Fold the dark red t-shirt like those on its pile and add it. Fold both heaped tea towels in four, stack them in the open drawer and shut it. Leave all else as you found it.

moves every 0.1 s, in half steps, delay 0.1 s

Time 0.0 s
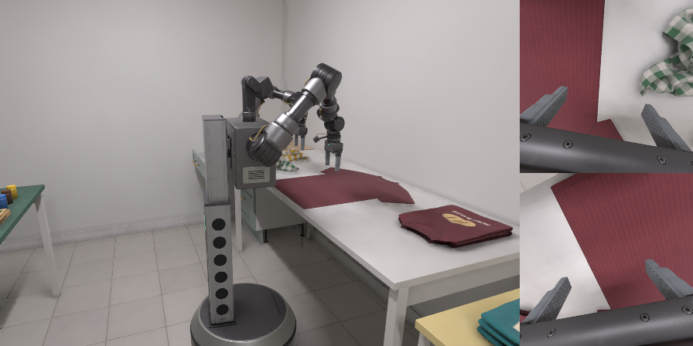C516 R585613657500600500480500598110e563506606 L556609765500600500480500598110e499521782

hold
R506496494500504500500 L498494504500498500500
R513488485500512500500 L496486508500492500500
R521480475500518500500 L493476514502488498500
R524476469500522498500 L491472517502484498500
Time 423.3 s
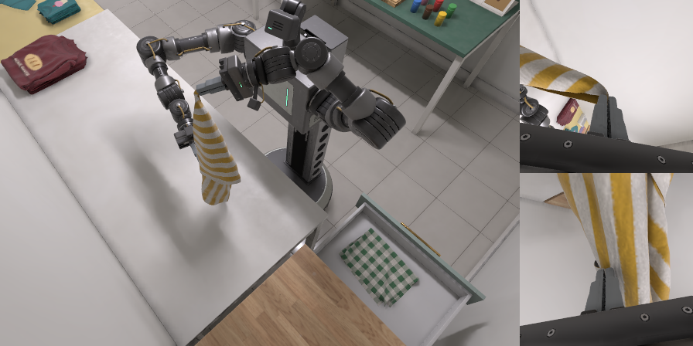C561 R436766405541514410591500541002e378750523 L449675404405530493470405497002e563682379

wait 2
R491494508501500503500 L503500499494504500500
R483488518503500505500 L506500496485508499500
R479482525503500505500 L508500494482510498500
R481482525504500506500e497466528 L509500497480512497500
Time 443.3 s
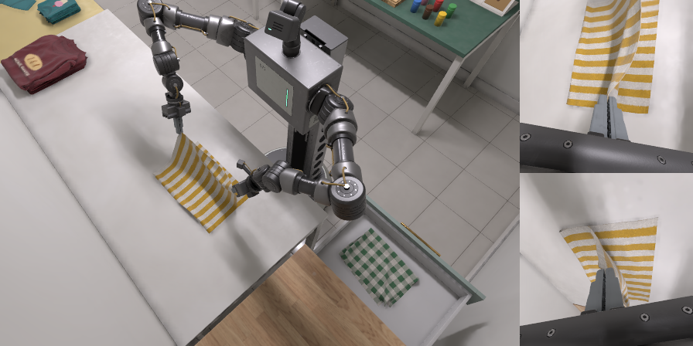C561 R398806465500586448570537561002e380727556 L459806395441578520570538561002e551732352

R472448471495496496500 L474450472505502504500
R470450471 L470450469505502504500
R468450468495498496500e505476491 L467450466504502506500e502482507
R468452464495498496500 L465452465504502506500e496478505
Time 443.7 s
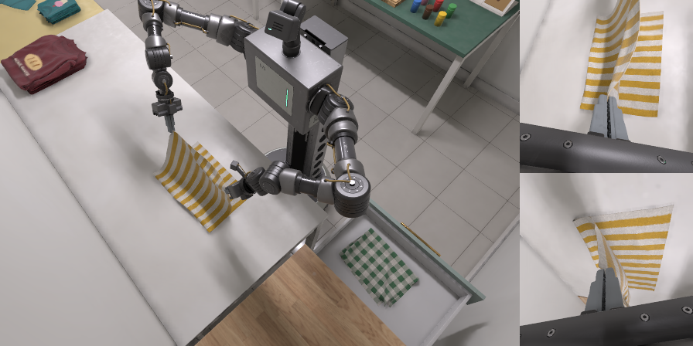C561 R393797460502584446569537561002e381724557 L454797390440576523570537561002e553729353

R464456463495498496500 L463454464504502506500
R463458460495498496500 L462458462503502503500
R461462459495498496500 L460462461503502503500
R459464459495498496500 L459466459503502503500
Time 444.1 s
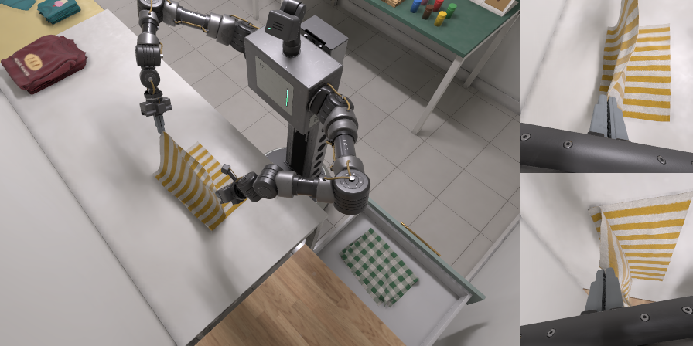C561 R385788451506582443570537561002e381720553 L446787382438574526570537561002e550725354

R458466456495498496500 L458468456503502503500
R456468456495498496500 L457468454501502503500
R455472453494498498500 L455470453501502503500
R453476452494498498500 L453474452
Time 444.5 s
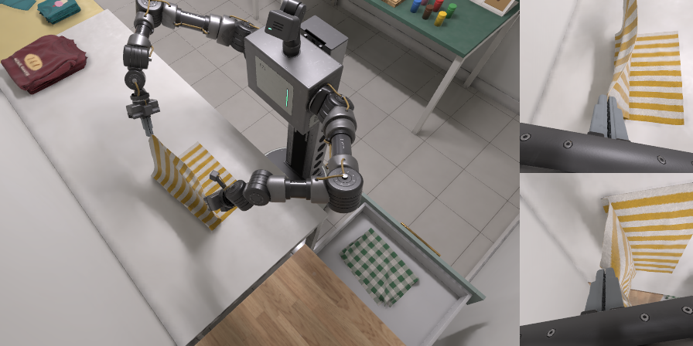C561 R377782444509580441570537561002e381719548 L438782374437572528570537561002e546724354

R453480451497498497500e505494449 L451480452501500503500
R451488450497498497500e507494443 L451488450
R450496449 L450500449
R448512449 L448512447
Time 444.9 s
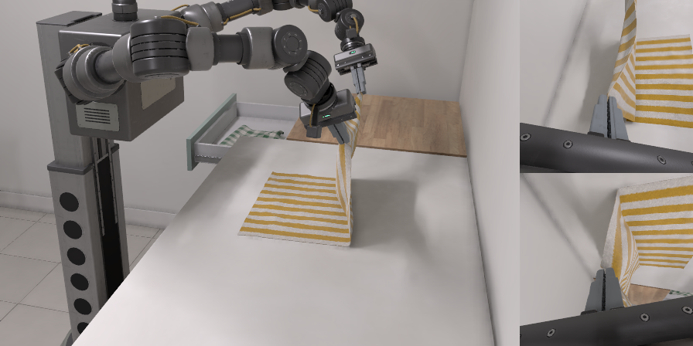C524 R552625567543579544410537523002e458564521 L574625657512571431410537523002e520569752

R575524484 L574524485
R562530486 L563528488
R541522492 L541522492
R503508500 L503508500
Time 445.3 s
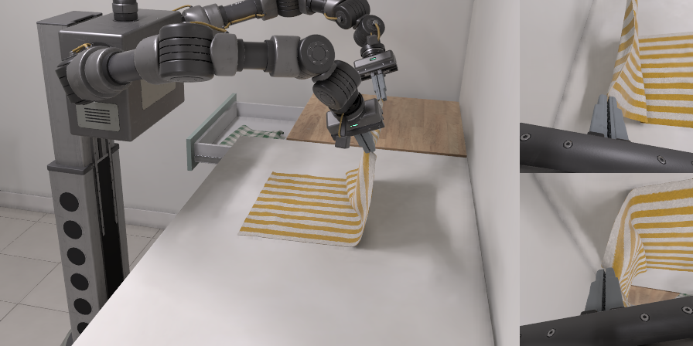C524 R566630564543579544410537523002e470569530 L589630654512571431410537523002e526573739

R460494507 L460492507
R432486513 L432486513
R425488514 L425488514e474486559
R430496513 L430496513e475488554
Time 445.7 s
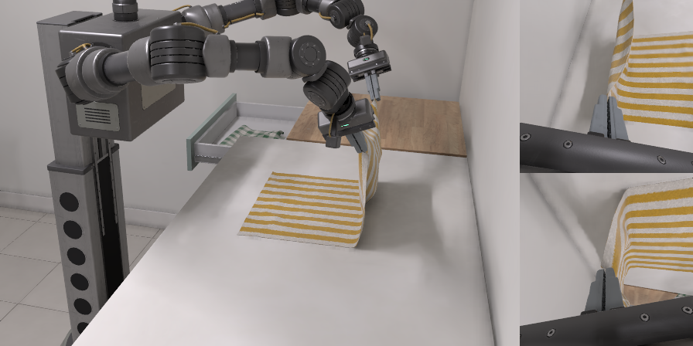C524 R556628566544578543410538523002e463568523 L579628656513571431410538522002e523572748

R437500512498500501500 L437502512501500502500
R440504510497500502500 L440506513503500500500
R441502512496500501500e463488478 L441504512504500499500
R443502510496500501500 L443502510504500499500
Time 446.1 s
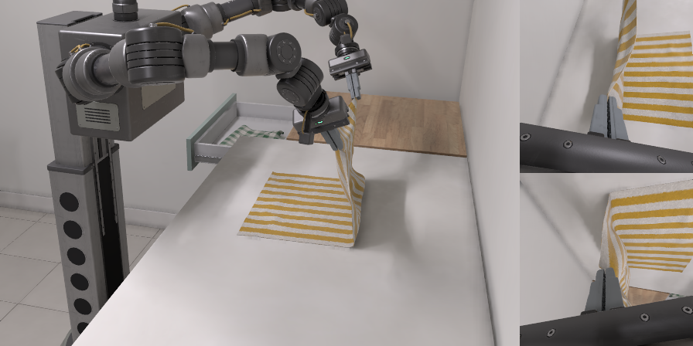C524 R544629569544579542410538523002e454566517 L567629658513572432410538523002e518570756

R444506509 L446504508
R449510508497502502500 L449508508503498500500
R453514508497502502500 L453514508
R456518508496502501500 L456518508503500500500
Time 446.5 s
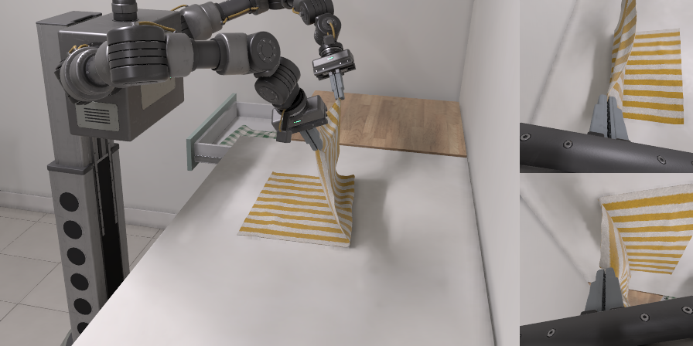C524 R535630570544581540410538523002e450566514 L557630660514573434410537522002e516570760

R458522507496500501500 L458522507502500499500
R460524507496502501500 L460524507502500499500
R462526506497502502500 L462526506502500499500
R464528505497502502500e490502493 L465528506503500500500e496504508
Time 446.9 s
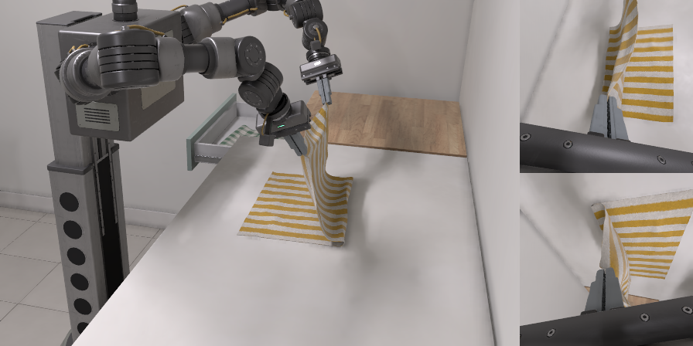C524 R526635572544582536410538523002e445568511 L548635662515574435410538523002e514572764

R466530505496500501500 L466530505e498506507
R474524505496500501500 L472524503e498504504
L485514504502500499500e498502504
R496502501
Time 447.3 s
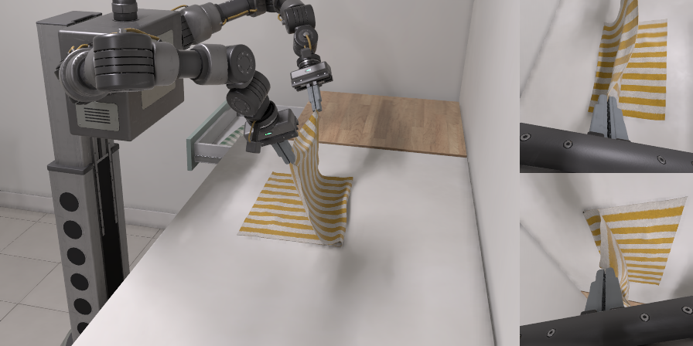C524 R520640573543583534410537523002e444568510 L543640663515575435410537523002e514573766

hold
hold
hold
hold
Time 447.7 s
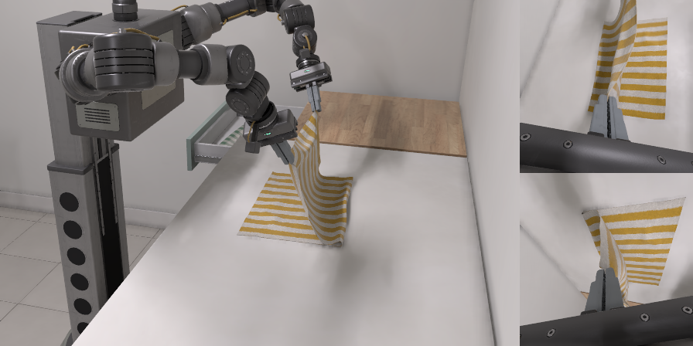C524 R520640573543583534410537523002e444568510 L543640663515575436410538523002e514573765

hold
hold
hold
hold
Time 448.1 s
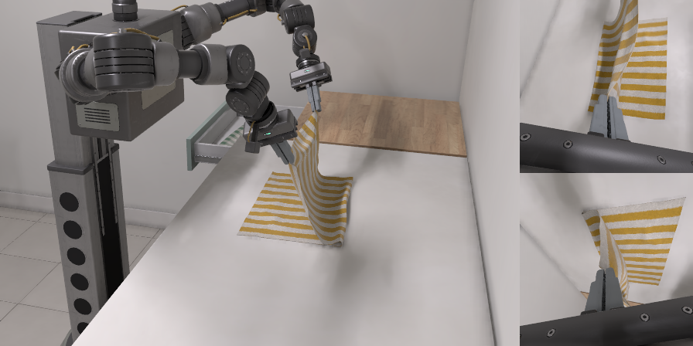C524 R520640573543583534410537523002e444568510 L543640663515575436410538523002e514573765

hold
hold
hold
hold
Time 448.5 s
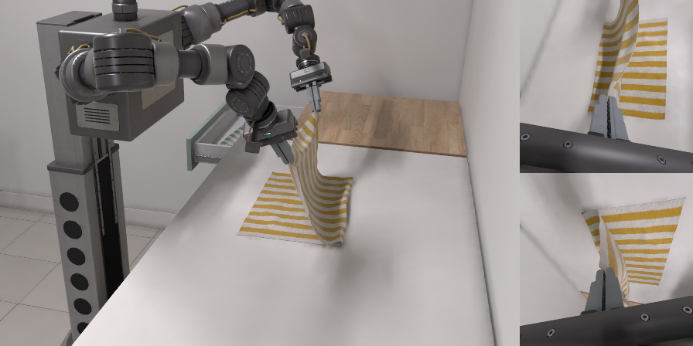C524 R520640573543583534410537523002e444568510 L543640663515575436410538523002e514573765

hold
hold
hold
hold
